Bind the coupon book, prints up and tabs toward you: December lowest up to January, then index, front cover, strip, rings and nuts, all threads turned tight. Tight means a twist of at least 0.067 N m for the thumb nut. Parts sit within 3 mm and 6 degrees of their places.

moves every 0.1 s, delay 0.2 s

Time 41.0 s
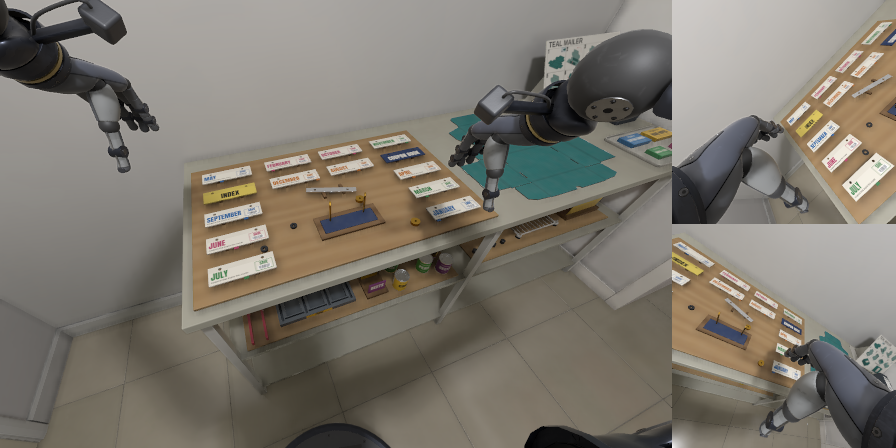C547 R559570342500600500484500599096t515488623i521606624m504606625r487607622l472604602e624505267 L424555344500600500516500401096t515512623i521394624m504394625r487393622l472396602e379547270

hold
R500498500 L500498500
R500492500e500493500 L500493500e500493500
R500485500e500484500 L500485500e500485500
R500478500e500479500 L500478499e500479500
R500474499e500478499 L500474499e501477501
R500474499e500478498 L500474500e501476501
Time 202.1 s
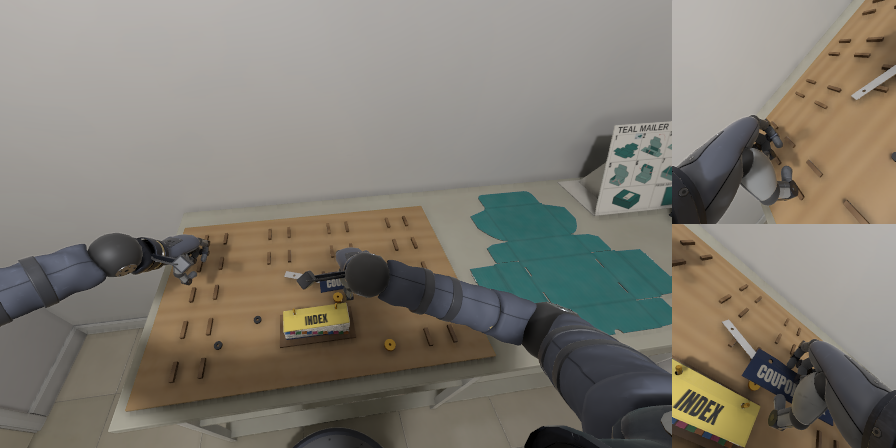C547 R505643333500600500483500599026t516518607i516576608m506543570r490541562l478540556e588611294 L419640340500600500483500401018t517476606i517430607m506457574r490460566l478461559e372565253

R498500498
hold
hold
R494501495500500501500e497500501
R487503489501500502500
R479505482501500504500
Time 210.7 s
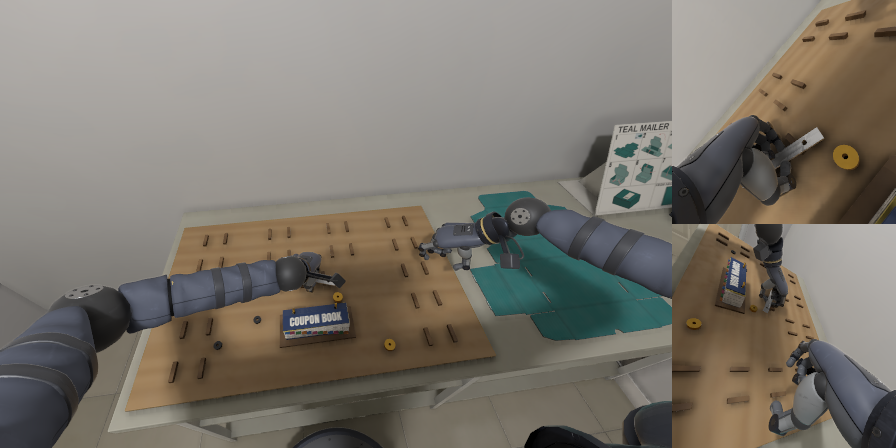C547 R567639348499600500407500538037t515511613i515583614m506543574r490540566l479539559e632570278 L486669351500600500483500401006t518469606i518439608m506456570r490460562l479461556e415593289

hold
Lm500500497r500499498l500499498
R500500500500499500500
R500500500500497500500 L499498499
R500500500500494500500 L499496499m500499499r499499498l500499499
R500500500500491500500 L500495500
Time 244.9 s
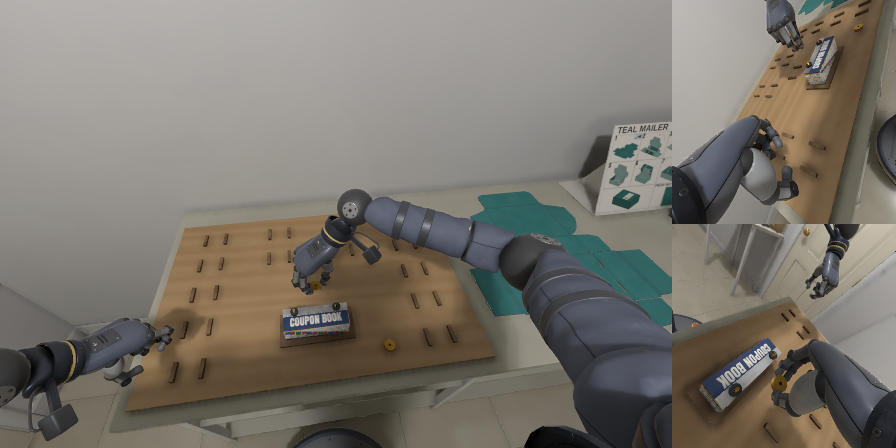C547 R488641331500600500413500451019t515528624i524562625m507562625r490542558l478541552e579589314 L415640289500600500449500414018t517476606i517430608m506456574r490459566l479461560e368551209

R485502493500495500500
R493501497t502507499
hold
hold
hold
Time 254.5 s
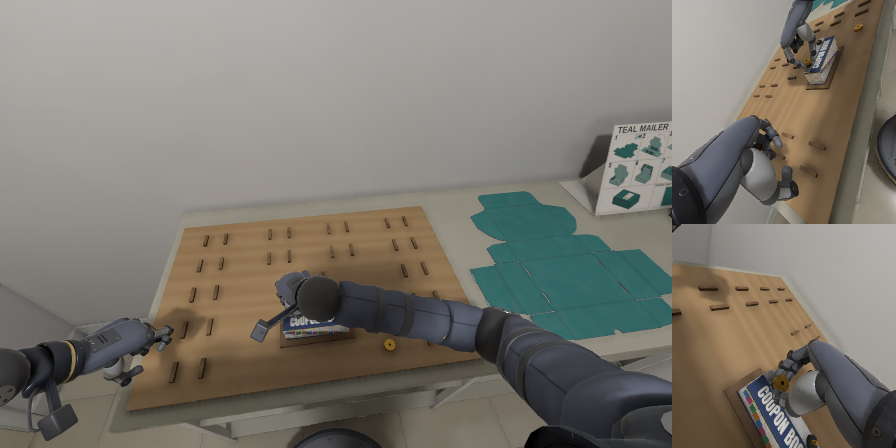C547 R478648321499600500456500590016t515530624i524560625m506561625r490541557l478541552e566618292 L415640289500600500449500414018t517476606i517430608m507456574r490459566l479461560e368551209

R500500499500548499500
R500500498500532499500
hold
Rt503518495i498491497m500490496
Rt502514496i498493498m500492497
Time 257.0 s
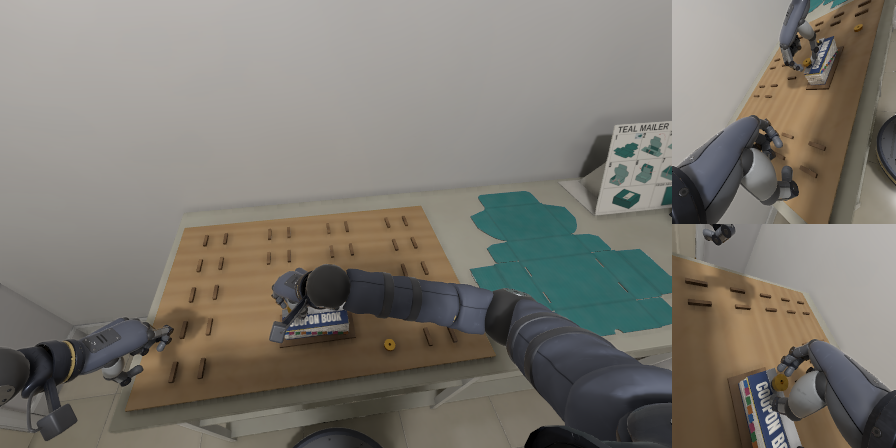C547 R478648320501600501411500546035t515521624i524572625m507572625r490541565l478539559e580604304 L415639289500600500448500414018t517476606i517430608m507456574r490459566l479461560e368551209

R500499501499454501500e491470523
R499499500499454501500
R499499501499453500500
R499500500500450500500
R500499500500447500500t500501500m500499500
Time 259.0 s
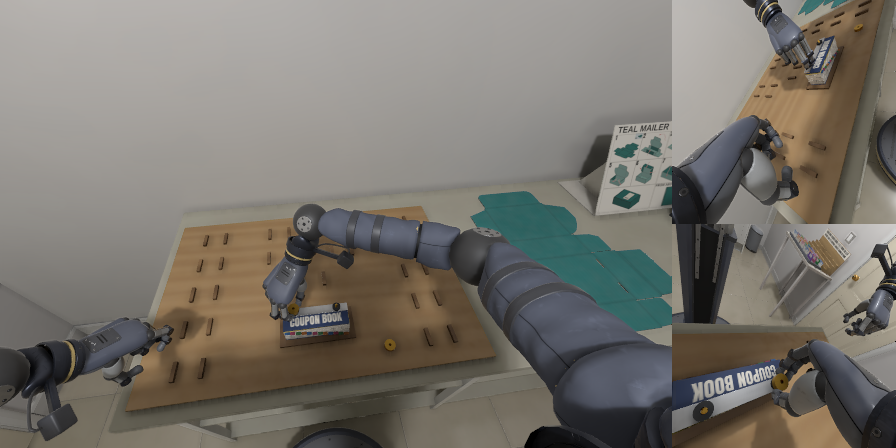C547 R478648321500600500428501431018t515530624i524564625m506563625r490540563l479539557e569590316 L414639289500600500448500414018t517476606i517430608m506456574r490459566l479461560e367551209

R499500498500548500500t502521493i498490497m500489496l500500498e525526477
R500500499500548501500r500501497l500500498e515534472
R500500500501548500500l500501498
R500500500501549500500
R499500500500550500500m499489495r500501498l500501498
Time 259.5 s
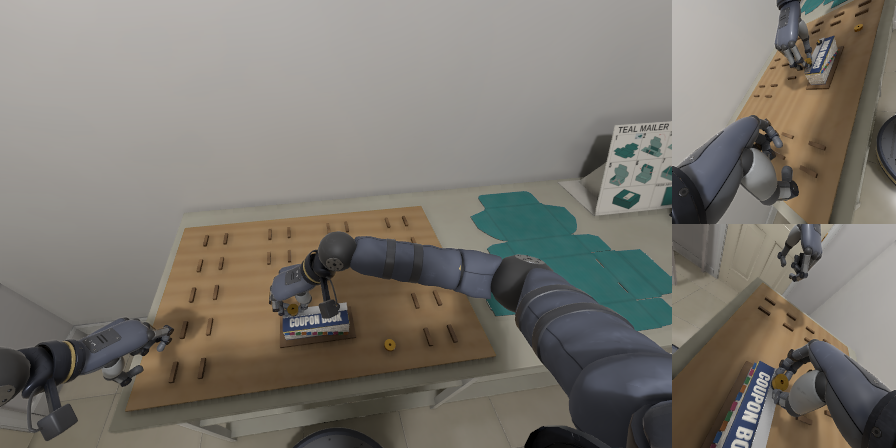C547 R478648320500600500400500504017t515530624i524563625m507562625r490540559l479539554e580599308 L415640289500600500449500414018t517476606i517430608m506456574r490459566l479461560e368551209

R499500501500550500500
R499500501501550499500
R500500500501551499500r499501499l500501499e460525479
R500500500500551499500e455518484
R500500500500551499500
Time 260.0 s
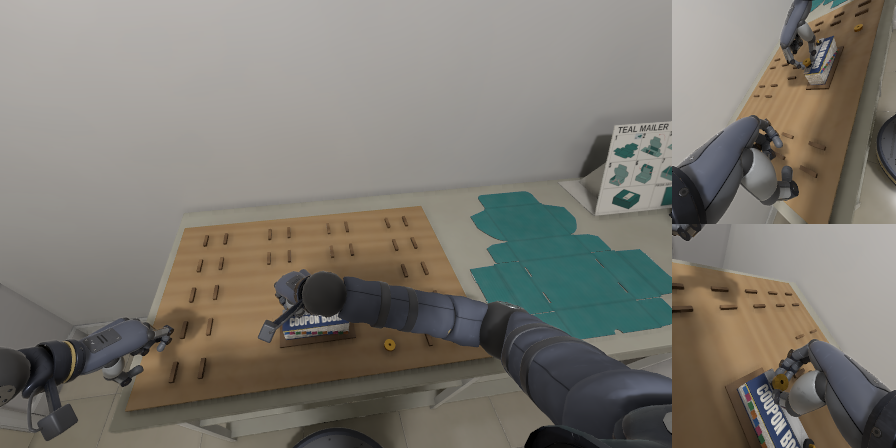C547 R478648321499600500448500585017t514530624i524562625m506562625r490541556l478541551e568617292 L415640289500600500449500414018t517476606i517430608m506456574r490459566l479461560e368551209

R500500500500551499500
R500500499500541499500e457506486
R500500498500522498500
hold
hold
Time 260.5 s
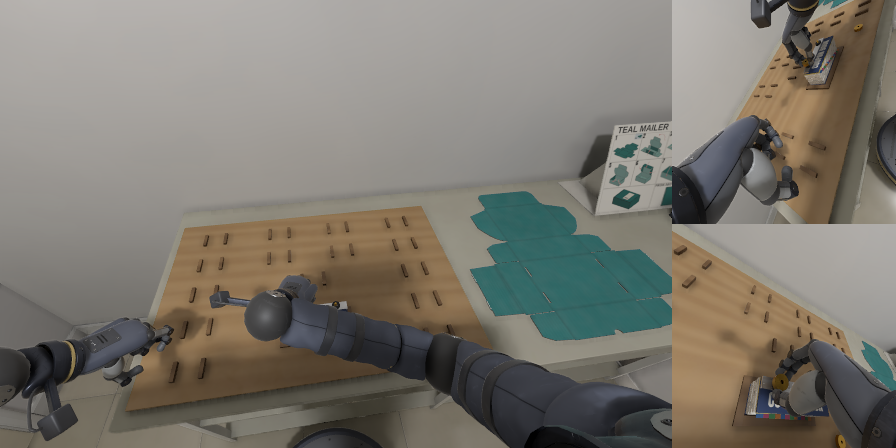C547 R478648321499600500523500597017t514530624i524562625m506562625r490542556l478542551e550622285 L415640289500600500449500414018t517476606i517430608m507456574r490459566l479461560e368551209

Rt502517495i499492498m500492497r500501500
R500500500500499500500t501507498i500497499m500497499
Rt500499500i500501500m500501500r500499500
R500500500500498500500t500498500i500502500m500502500r500499500
Rt500497500i499503500m500503500
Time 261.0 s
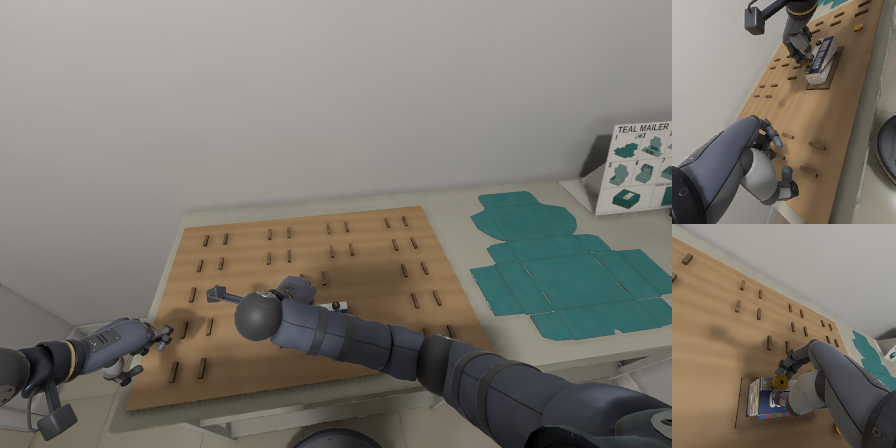C547 R478648320500600500528500596018t514530624i524563625m506563625r490543556l478542551e548622285 L415640289500600500449500414018t517476606i517430608m507456574r490459566l479461560e368551209

R500500500500498500500t500496500i500504500m500504500
R500499500500495500500t501494500i500506500m500507500r500499504l500500503
R500499500500489500500i500505500l500499503
R500499500500473500500t501497500i500504500r500499507l501498506
R501500500500456500500l500499503e545490518
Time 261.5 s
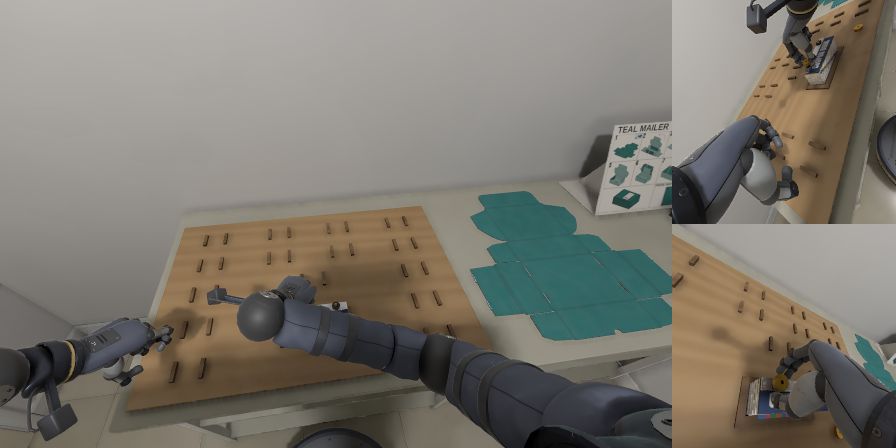C547 R478648320500600500522500598031t514523624i524569625m506569625r490541558l478541552e550622286 L415640289500600500449500414018t517476606i517430608m506456574r490459566l479461560e368551209

R502500500499447500500r500500504l501498503
R501500500499445500500l501499503
R500500500500445501500r500500502e545472524
R500500500500445501500r500500502
R500499500499446501500l500500501
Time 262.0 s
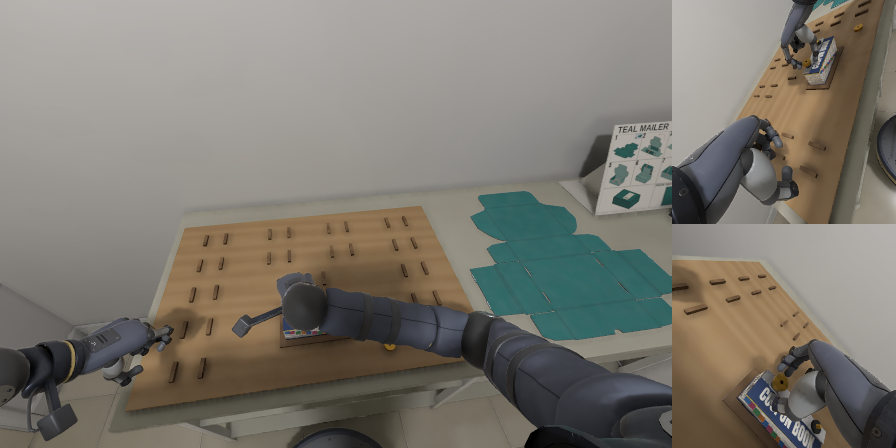C547 R477648320501600500442500582035t515521624i524572625m506572625r490540564l479539558e573612297 L414640289500600500449500414018t517476606i517430608m506456574r490459566l479461560e367551209

R500499500499447501500
R500499501499450501500
R501499501499453501500
R500499500499454501500
R499500500500453500500
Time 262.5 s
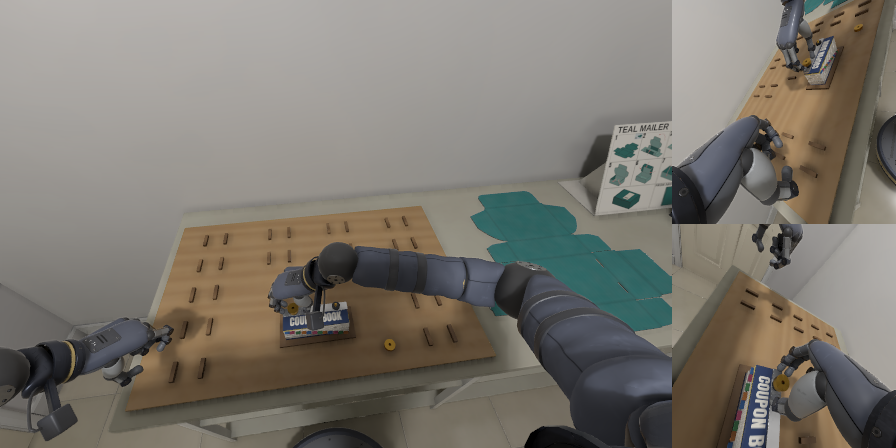C547 R478648320501600500400501501035t515521624i524572625m506572625r490540566l479539559e579595310 L415640289500600500449500414018t517476606i517430608m506456574r490459566l479461560e367551209

R499500500500452500500
R499499500499449500500
R500499500499446500500t500504500i500496500m500495500
R500500500500445500500e448486508
R500500500500452500500t500504500i500496500m500495500
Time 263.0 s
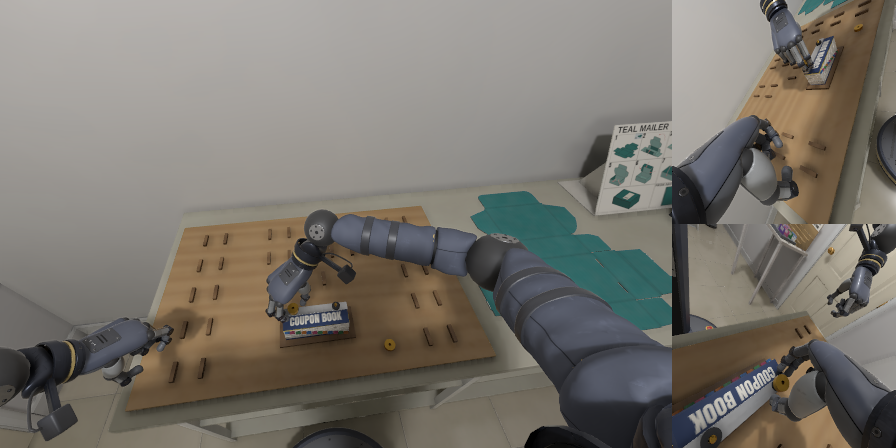C547 R478647320500600500436500423035t515521624i524572625m506572625r490540566l479539559e561590316 L415640289500600500449500414018t517476606i517430608m506456574r490459566l479461560e368551209

R500499500500472500500t500504500i500496500m500494500
R500500500500490500500i500496500m500495500
Rt500503500i500496500m500494500
Rt500499500i500496500m500494500
Ri500496500m500499499
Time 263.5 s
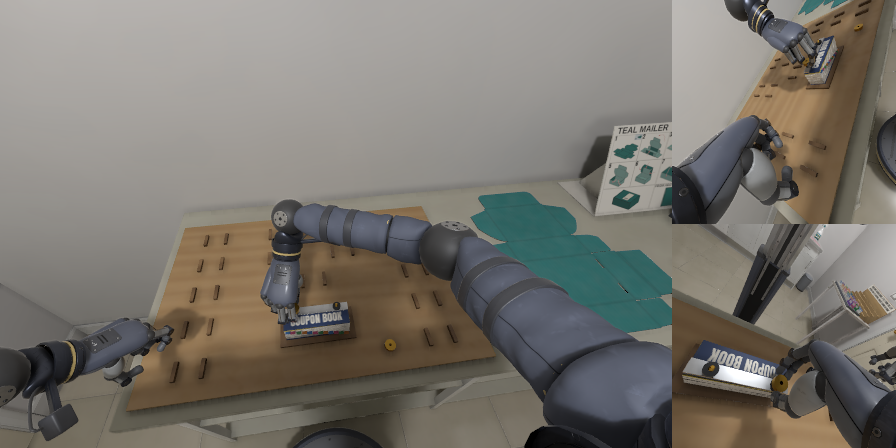C547 R478648321500600500487500401022t515527624i524565625m506563626r490540566l479539559e549587317 L415640289500600500448500414018t517476606i517430608m506456574r490459566l479461560e368551209

R500501500500506500500i500496500m500500499
R500501500500524500500i500495500
R501501500501542500500t500503500i500499500m500498500e542509498
R502500500500549500500t501513497i499496498m500493498r500500498l500501499
R502500500500550500500t502521494i498493497m499490496r500500497l501500497
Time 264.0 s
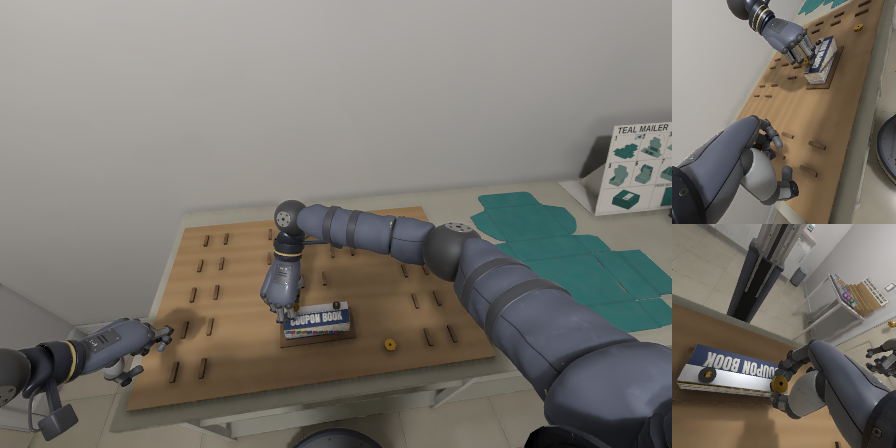C547 R478648321500600500464500407021t515525624i524560626m506562625r490540566l479539559e558589317 L415640289500600500448500414018t517476606i517430608m506456574r490459566l479461560e368551209

R500501500500550500500t503523493i498491497m499488495l501501497
R500500500500550501500t502521493m499487494r500500497
R500500499500549501500i498490496m500487494r500500497l501501498e530519481
R500500499500548501500l500500498e519531474
R500500500500548500500r500500497l500500498
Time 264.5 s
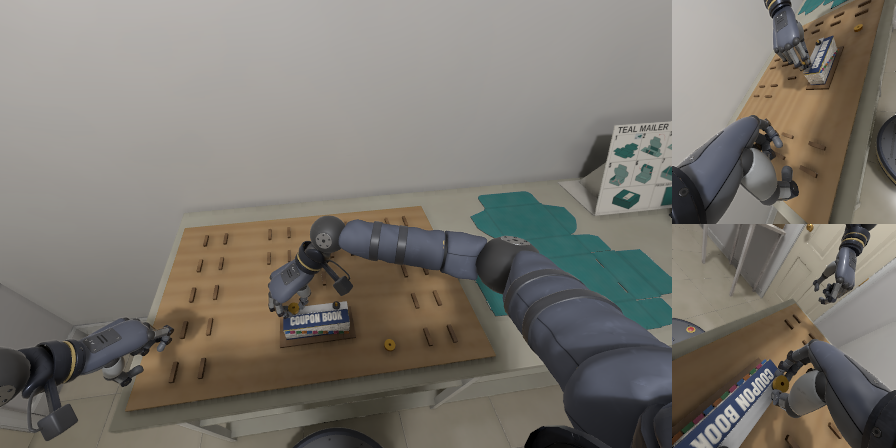C547 R478648321500600500404500471016t516529624i524560625m506561625r490540562l479540556e578594311 L415640289500600500449500414018t517476606i517430608m506456574r490459566l479461560e368551209

R501500501500549500500e500531474
R500501500500549500500r500501497l500501498
R500501500500550500500
R500500500500551499500
R501500500500551499500i498490497r500501498l500501498
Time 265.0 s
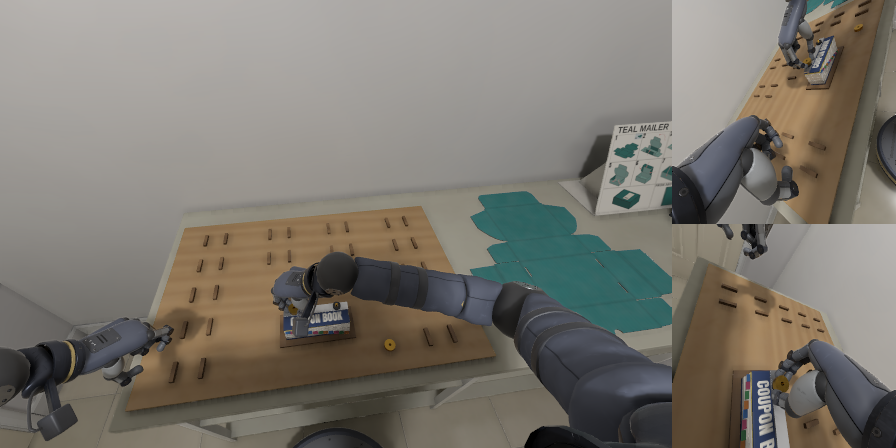C547 R478648320499600500416500555016t515529624i524559625m507561625r490541558l479540553e577611297 L415640289500600500449500414018t517476606i517430608m507456574r490459566l479461560e368551209

R500500500500551499500e458518485
R500501500500551499500
R500501499500551498500m499487494r499501499
R500500498500547498500e450508483
R500500498500530499500
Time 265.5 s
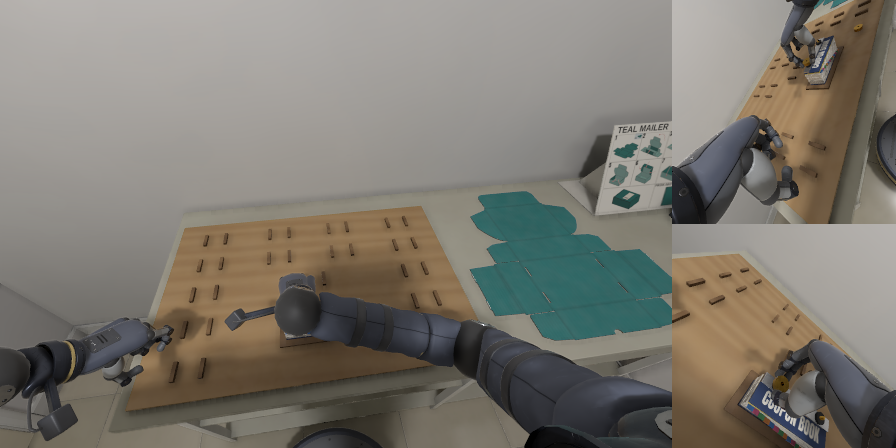C547 R478648321498600500493500600016t515528624i523559625m507561625r490542556l478542551e556622286 L415640289500600500448500414018t517476606i517430608m507456574r490459566l479461560e368551209

R500500499500512499500
Rt500518495i499492497m499488495r500501500
Rt500514496i499494498m499490496
hold
R500500499t500515496
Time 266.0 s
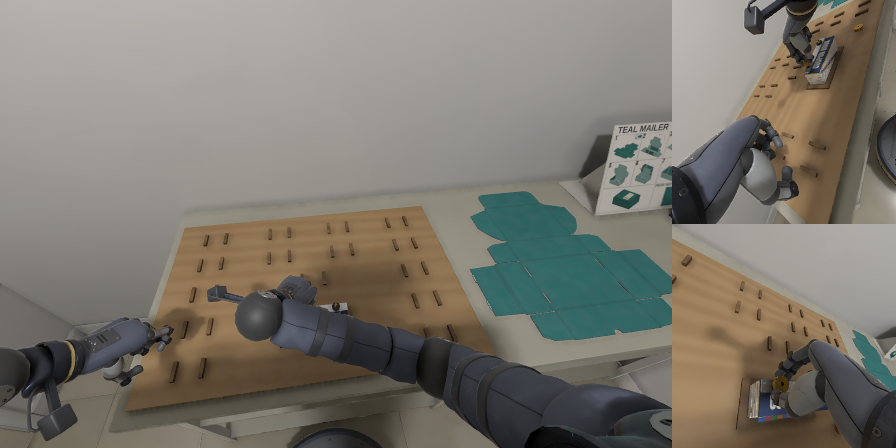C547 R478648321499600501529499596017t515528624i524559625m506561625r490543556l478542551e547622284 L415640289500600500448500414018t517476606i517430608m507456574r490459566l479461560e368551209

hold
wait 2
R500500499t500508498i500497499m500495498
R500500499500499500500t500501500i500499500m500499500
R500500499500498500500t500498500i500502500m500501500
Rt500497500i500503500m500503500
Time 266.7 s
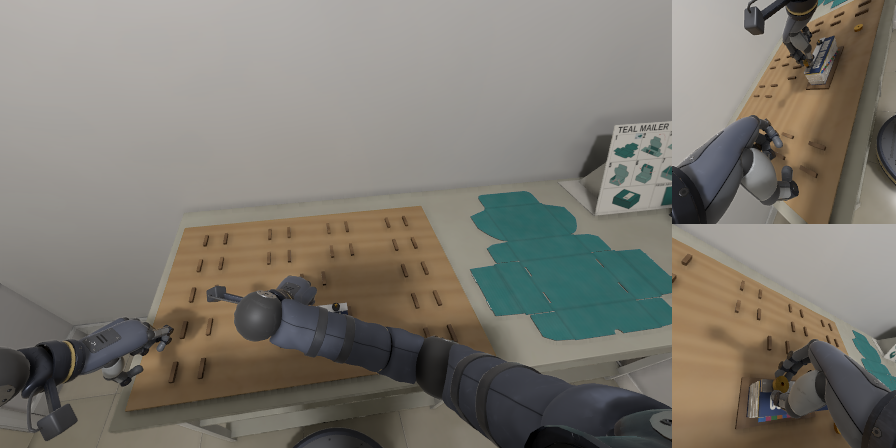C547 R478648320500600501529500596017t515528624i523559625m506561626r490543556l478542551e547622284 L415640289500600500449500414018t517476606i517430608m506456574r490459566l479461560e368551209

R500501499499499500500t500496500i500504500m500504500
R500500500500498500500t500493500i500510500m500510499r500499502l500499501
R501499500500495500500t500497500i500510500m500509499r500500504l501497503
R501499500500489500500i500507500m500506500r500499504l501498505
R500499500500472500500i500502500r500498507e528495512
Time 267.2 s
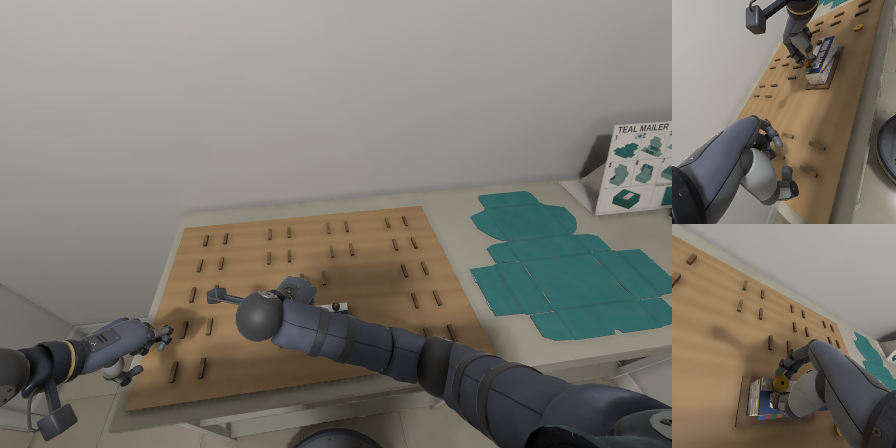C547 R478648320500600500526500596028t515523624i524565625m506567626r490543556l478541551e548622284 L415640289500600500449500414018t517476606i517430608m507456574r490459566l479461560e368551209

R500500501500456500500l500500502
R501500501500447500500m500499500r500499504l500501503e552484522
R501500500500445501500r500500502
R501499500499445501500l500500503
R500499500499445500500r500500501e538467527
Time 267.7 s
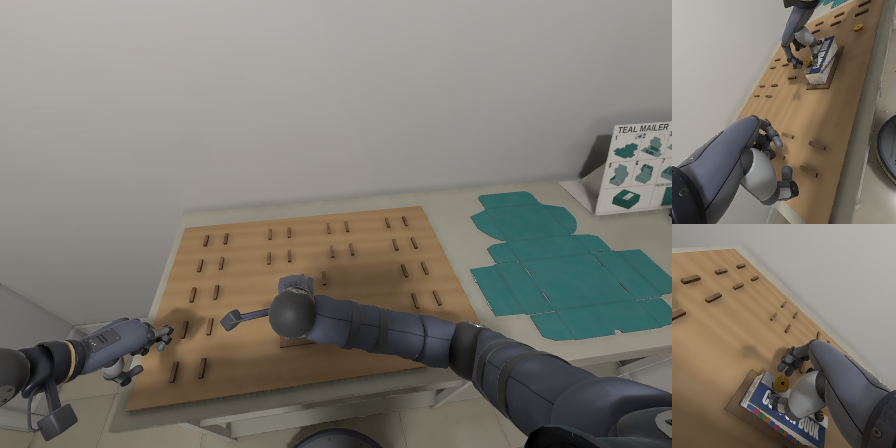C547 R478648320501600501460500592035t515522624i524572625m506572626r490540565l478540557e569616294 L415640289500600500449500414018t517476606i517430608m506456574r490459566l479461560e368551209

R500499500500446501500
R500499500499447501500l501500501
R500499501499449501500
R500499502499451501500
R500499501499453501500
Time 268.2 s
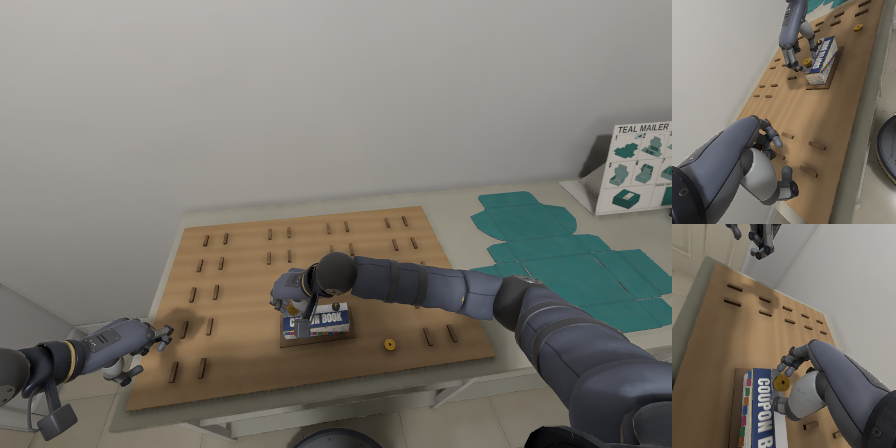C547 R478648320501600500402501517035t515522624i524572625m506572626r490540566l478539559e580598308 L415640289500600500449500414018t517476606i517430608m506456574r490459566l479461560e368551209

R499499500500453501500
R499499500500451500500
R499499500500448500500
R499499500499446500500t500505500i500495500m501494500e452487511
R500500500499445500500
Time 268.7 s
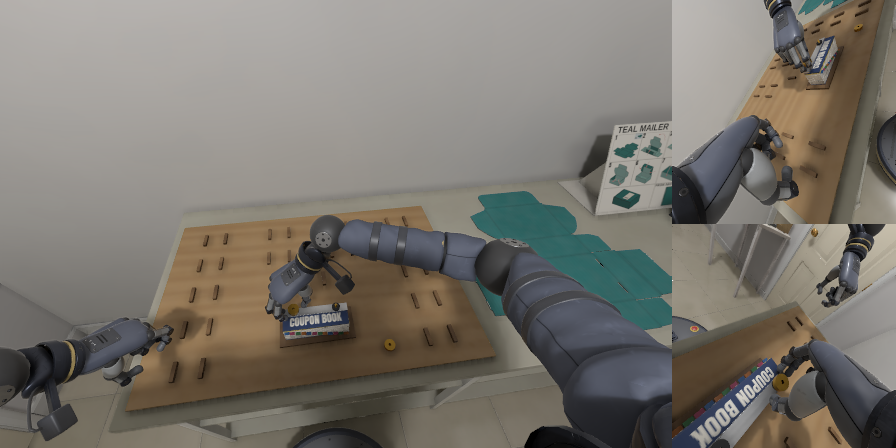C547 R478648320501600501424501435035t515522624i524572625m506572626r490540566l479539560e566591315 L415640289500600500449500414018t517476606i517430608m506456574r490459566l479461560e368551209

R500499500500454500500i500495500m500494500
R500500499500474500500t500504500i500495500m500494499
Ri500495500m500494500
Rt500499500i500495500m500495500
Ri500495500m499500500
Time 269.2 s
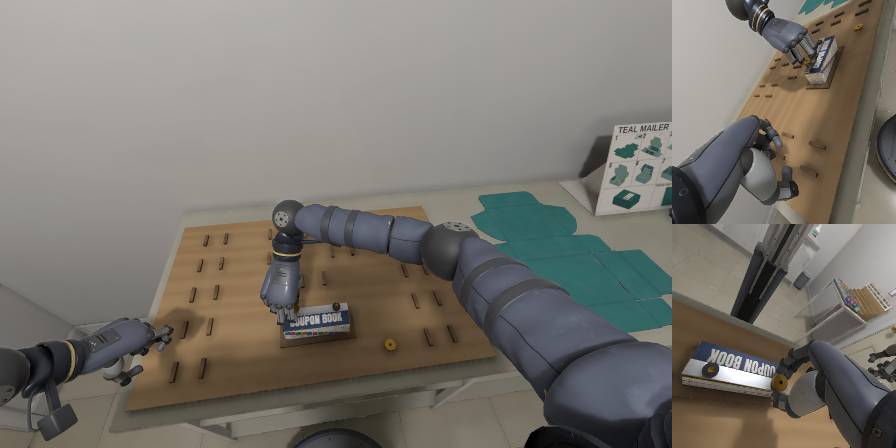C547 R478648320500600500486500401022t515527624i524565625m506563625r490540566l479539560e549587317 L415640289500600500449500414018t517476606i517430608m507456574r490459566l479461560e368551209

Rt500503500i500499500m500498499
R500500501500507500500t501513497i499496498m500495497r500500498l500500499
R500501501500526500500t502519495i499494498m500491497r500500497l500500497
R501501500500543500500i499493497e542508498
R502500499500550500500t501517495i498491497m499491497r500500497l501500497
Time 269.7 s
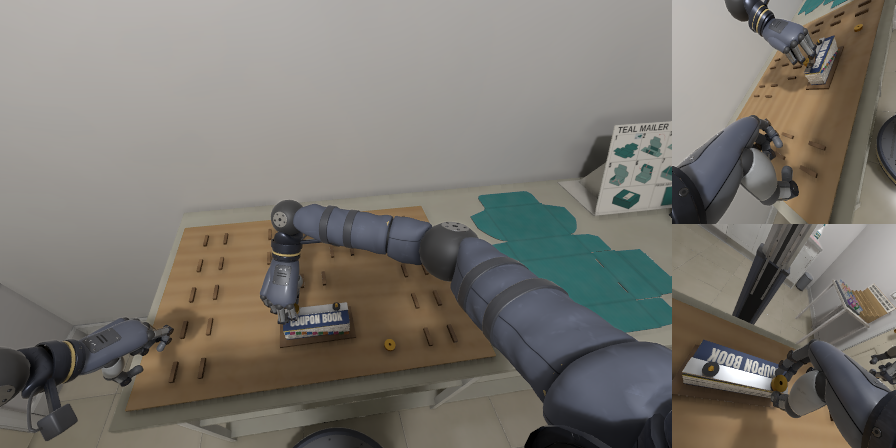C547 R478648320500600500478500402018t515528624i524562625m506561625r490540565l479540559e553588317 L415640289500600500449500414018t517476606i517430608m507456574r490459566l479461560e368551209

R502500499500550500500t502519494i498490497m499491496r500500497l501501498
R501500500500550500500t502521493m499490495l501501498
R500500500500550501500t503522493i498489496m500489495r500500497l500500498
R500500499500549501500i498488496l500500498e528522479
R500500499500548501500m500490496r500501497l500500498e517535471
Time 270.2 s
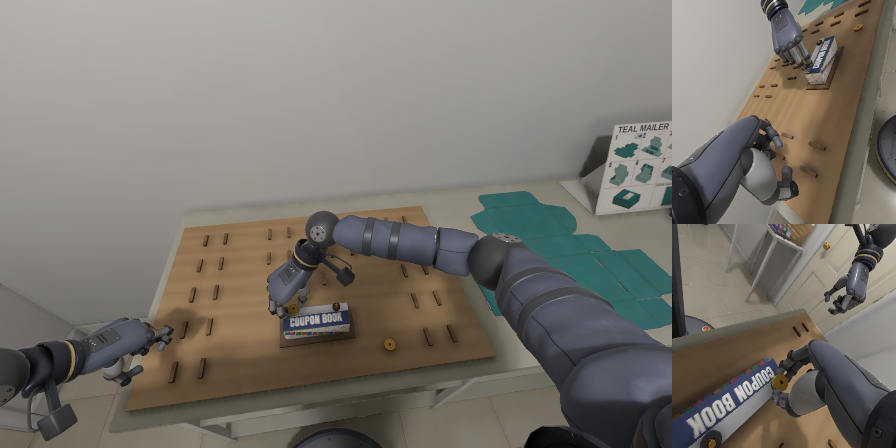C547 R478648320501600500415501448016t515529624i524562625m506560625r490540561l479540555e572591315 L415640289500600500448500414018t517476606i517430608m507456574r490459566l479461560e368551209

R500500499501549500500
R500501499501550499500r500501498l500501498
R499501499500550500500
R499501499500551500500
R499500499501551500500r500501499l500501499
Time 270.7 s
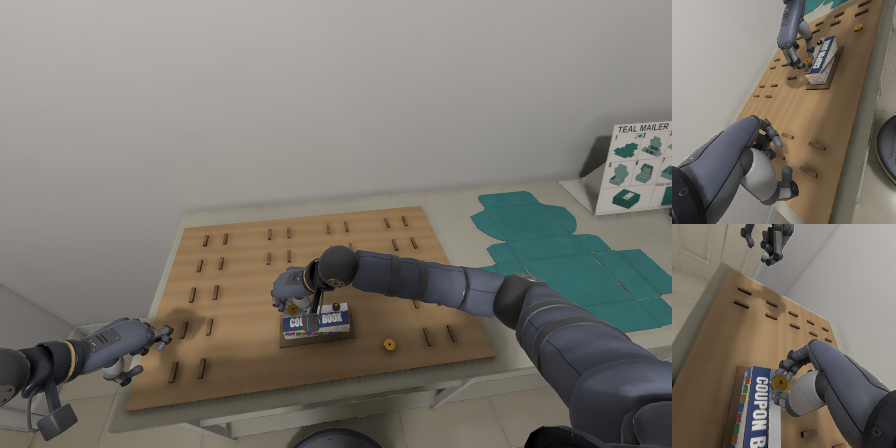C547 R478648320500600500409500542016t515529624i523562625m506560625r490541557l478541552e579608300 L415640289500600500449500414018t517476606i517430608m506456574r490459566l479461560e367551209

R499500499501551499500e461526478
R499500499500550499500e456519482
R499500499500550499500r499501499
R499500499500551499500e448511481
R499500499500545499500
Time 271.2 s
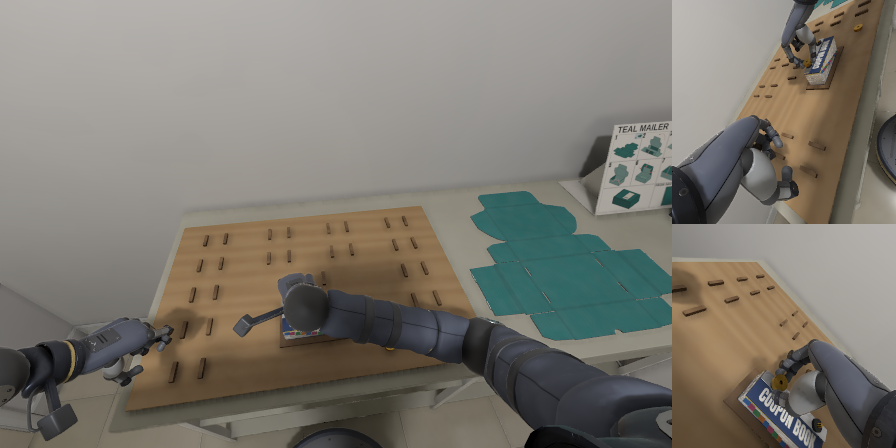C547 R478648320499600500478500598016t515529624i523562625m506560625r490542556l478542551e560621288 L415640289500600500449500414018t517476606i517430608m507456574r490459566l479461560e368551209

R499500499500526499500
R500500499500509499500
hold
hold
hold
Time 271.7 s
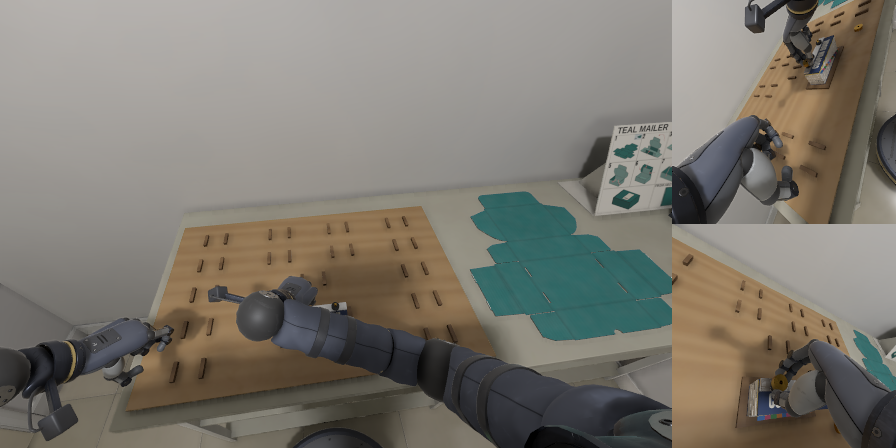C547 R478648320499600500529500596016t515529624i523562625m506560625r490543556l478542551e548623283 L415640289500600500449500414018t517476606i517430608m507456574r490459566l479461560e368551209

hold
R499500500
R499500501
hold
hold
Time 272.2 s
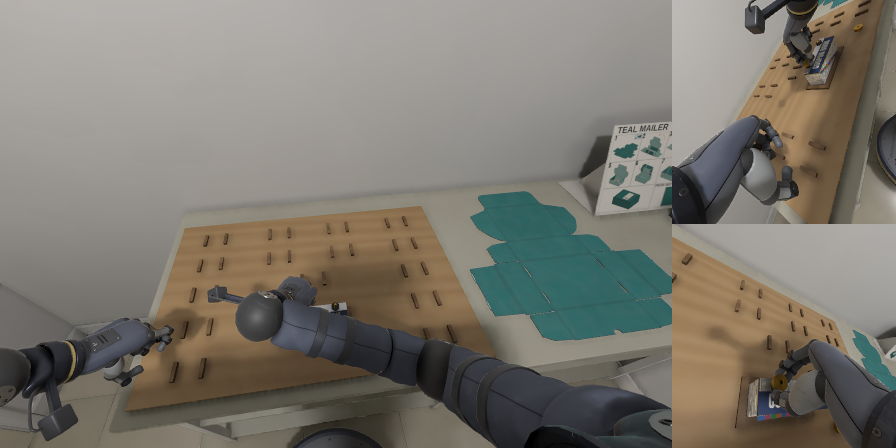C547 R478648320500600500529500596016t515529624i523562625m506560625r490543556l478542551e547623283 L415640289500600500449500414018t517476606i517430608m507456574r490459566l479461560e368551209

Rt502520494i499490497m500491496
R499500500500499500500t501509498i500495499m500496499
Rt500499500i500501500m500501500
R500501500500498500500t500498500i499502500m500502500
Rt500497500i499503500m500503500
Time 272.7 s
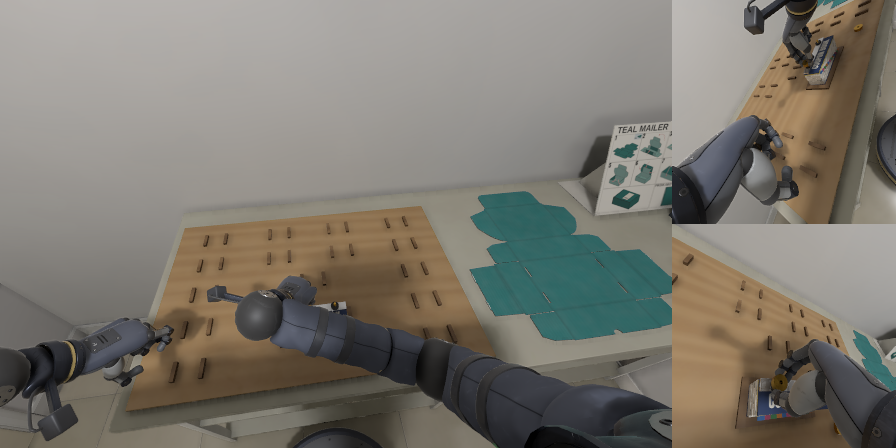C547 R478648321500600500528500596018t515528624i524562626m506561625r490543556l478542551e547623283 L415640289500600500449500414018t517476606i517430608m506456574r490459566l479461560e368551209

R500500500500498500500t500497500i500504500m500504500
R499499500500495500500t500493500i500507500m500510500r500498502l500499501
R500499500500489500500r500498506l501498505
R501499500500473500500t500498500i500504500r500500505l500498503
R501500500500456500500r500500504l501498505e545491519
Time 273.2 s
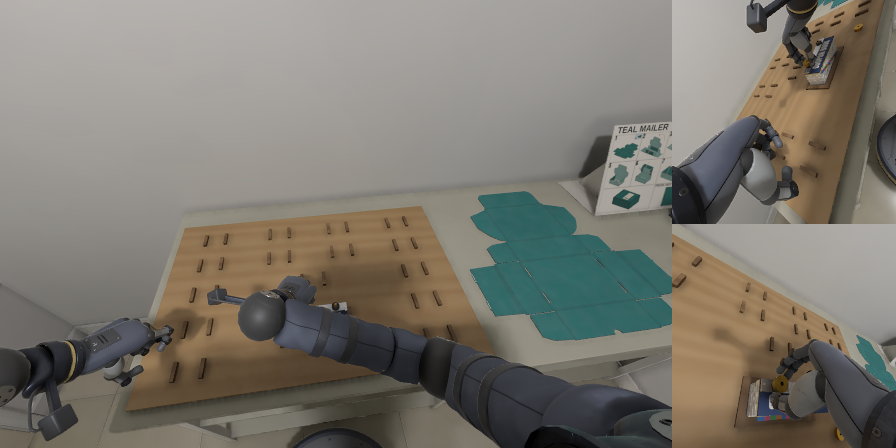C547 R478648320500600500519500598033t515521624i523570626m506570625r490541558l478541552e550622284 L415640289500600500449500414018t517476606i517430608m507456574r490459566l479461560e368551209

R501500500500447500500l500500503
R501500500500445500500r500500502
R500499500500445501500r500500502l501500502e546472525
R500499500499445501500r500500502l501500502
R501499500499446500500r500500502
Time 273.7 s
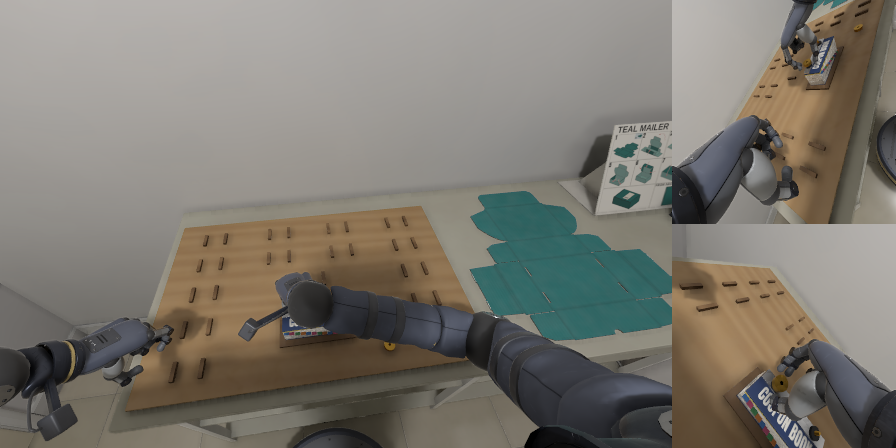C547 R477648320501600500442500582035t515522624i523571626m506572625r490541563l478540557e568617293 L414640289500600500448500414018t517476606i517430608m506456574r490459566l479461560e367551209

R501500501499447501500r500500502l500500501
R500499501499449501500
R500499501500452501500r500499501l500499501
R499499501500452501500
R499499501499452501500
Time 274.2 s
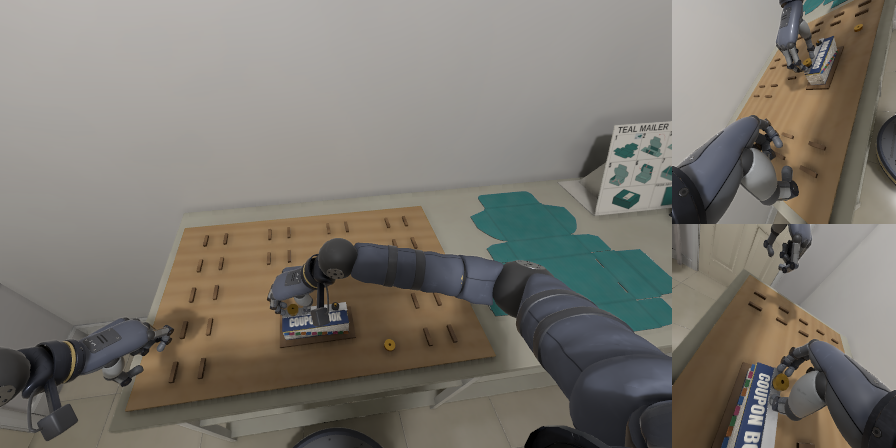C547 R478648320501600501400501492035t515522624i523571626m506572625r490541565l478539559e579597310 L414640289500600500449500414018t517476606i517430608m507456574r490459566l479461560e367551209

R499499500499451500500
R500499500500449500500
R500499500500446500500t500505500i500494500m500495500
R500499500499445500500e448485509
R499500500499454500500i500494500m500495500
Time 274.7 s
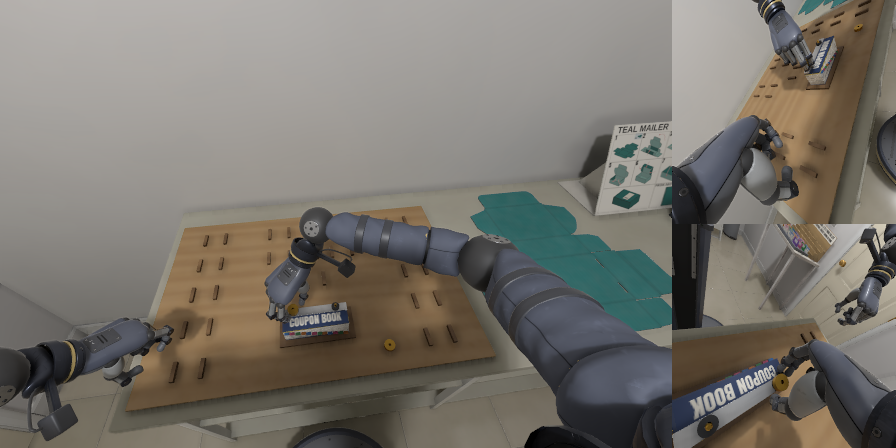C547 R478648320500600501438501422034t515522624i523571626m506572625r490540566l478539560e566592315 L415640289500600500449500414018t517476606i517430608m506456574r490459566l479461560e368551209

R499500500500474500500t500504500i500494500m500495500
Rt500504500i500494500m500495500
Rt500504500i500496500m500495500
Rt500499500i500499499m500495500
Ri500500499m500495500
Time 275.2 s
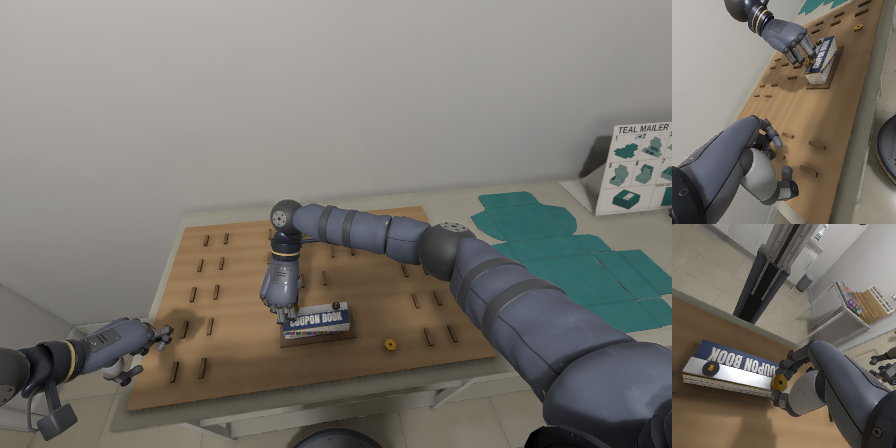C547 R478647320500600500486500401020t515528625i524563626m506563625r490540566l478539560e549587317 L415640289500600500448500414018t517476606i517430608m507456574r490459566l479461560e368551209

R500501500500507500500m500497500
R500501500500526500500t501510498i499494499m500498499l501500499
R501500501500543500500t502519495i499490498m500496497r500500497l501500497e542509497
R502500500500550500500t501517496i499491498
R502500500500550500500t503517495i499491497m500494497r500500497
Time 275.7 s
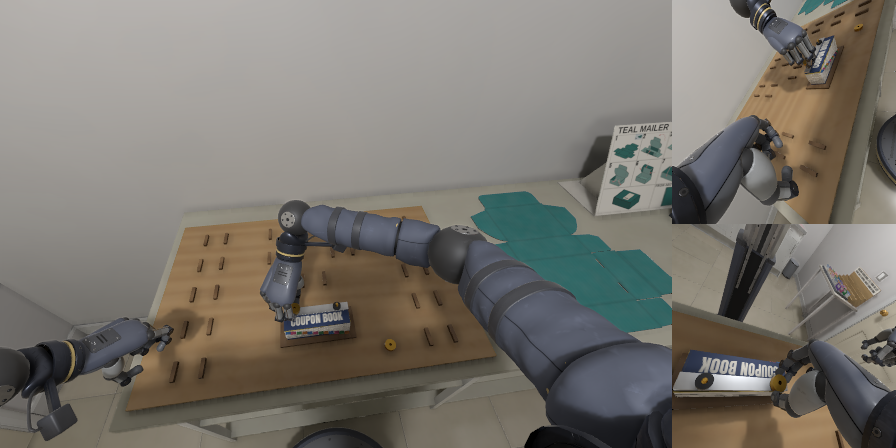C547 R478648321500600500454500411017t514529624i524562626m506560625r490540565l479539559e558589317 L415640289500600500449500414018t517476606i517430608m506456574r490459566l479461560e368551209

R501501499500550500500t504518494i498489496m500492496r500500497l501501497
R500501499500550500500t505520494i498487496m499491496
R500500498500549501500t505522493i497486496m499490496r500500497e528522479
R500501498501548501500r500501497l500500498e518534471
R500501499501549500500i497487495m500492496l500500498
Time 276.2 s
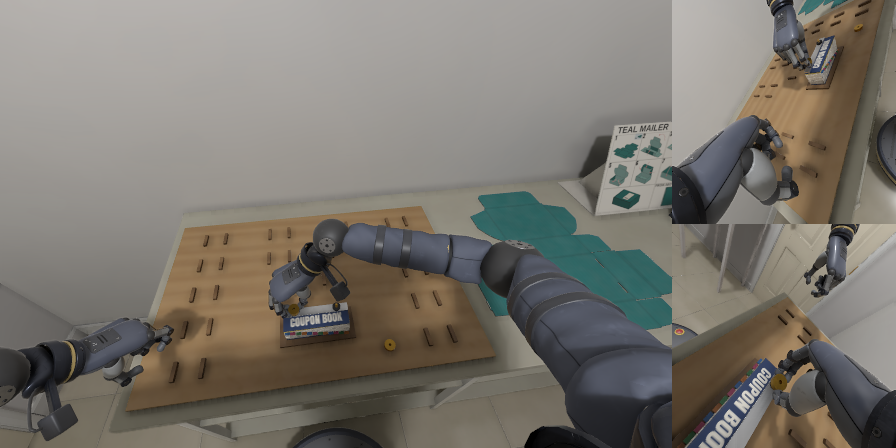C547 R478648320501600500402500481015t514530624i524561626m506559624r490540561l479540555e578596311 L415640289500600500449500414018t517476606i517430608m506456574r490459566l479461560e368551209

R500501499501550500500t505523492r500501497l500500498
R499501500500551500500
R499501500500551500500m500493497r500501498l500501499
R499500499501551500500
R499500499501551499500e461526477
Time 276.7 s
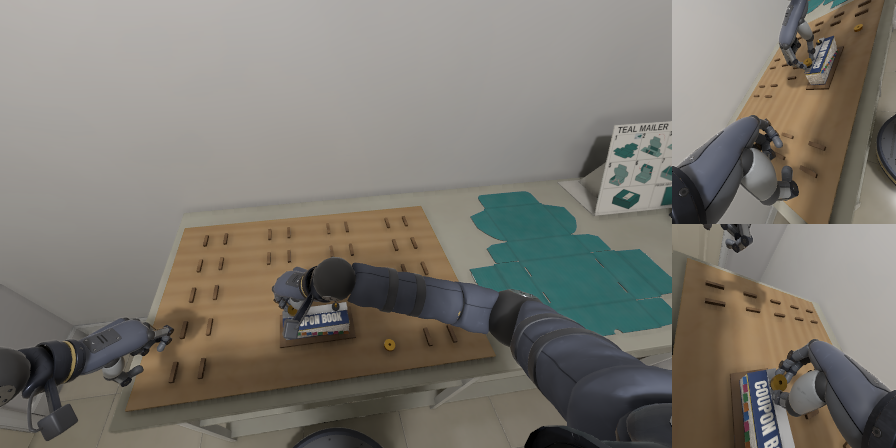C547 R478648321500600499425500566015t514530624i523562626m506559624r490541557l479540552e576612297 L415640289500600500449500414018t517476606i517430608m506456574r490459566l479461560e368551209

R499500499500550499500r500501499l500501499e456519482
R499500499500550499500
R499500500501551499500
R499500499501545499500e453506484
R499500498500526499500
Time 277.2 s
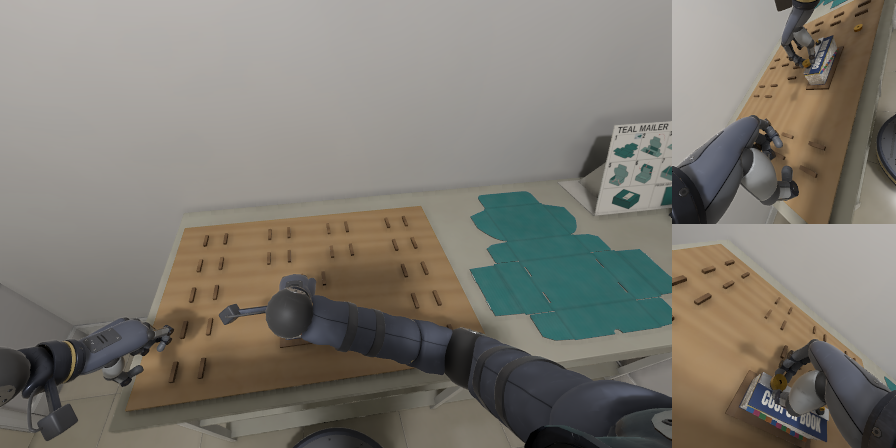C547 R478648321499600499497501600015t514530624i523562626m507559625r490542556l478541551e559621287 L415640289500600500448500414018t517476606i517430608m507456574r490459566l479461560e368551209

R499501499500509499500
hold
hold
hold
hold
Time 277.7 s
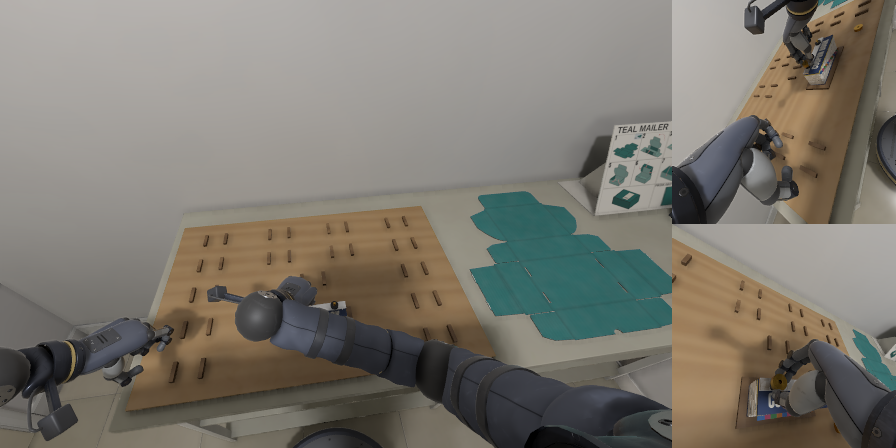C547 R478648320499600500529500596015t514530624i523562626m507559625r490542556l478541551e547623283 L414640289500600500449500414018t517476606i517430608m506456574r490459566l479461560e367551209

R499500500t503515496i499491497m499495498
R499500500500499500500t501503499i500498499m500499499
R500501500500498500500t500499500i500501500m500501500
Rt500498500i499502500m501502500
R500500500500499500500t500497500i499503500m500503500
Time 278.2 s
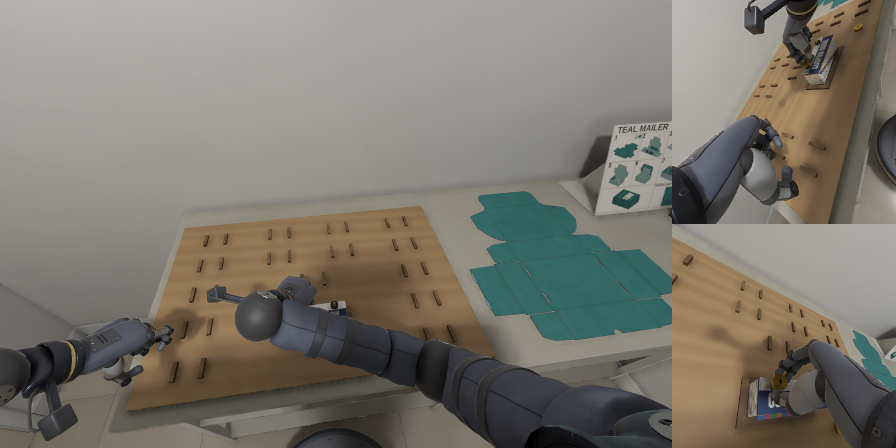C547 R478648320500600500528500596018t514529624i524563626m506560625r490542556l478541551e547623283 L415640289500600500449500414018t517476606i517430608m506456574r490459566l479461560e368551209

R499500500500498500500t500495500i500506500m500507500r500500501l500500501
R499500500500495500500t501492500i500508500m500511500r500500503l500500503
R500499500500489500500t501495500r500499504l500499503
R501499501500472500500t501498500i500503499m500505500r500498507l501498505
R501499501500456500500r500499504e544491519
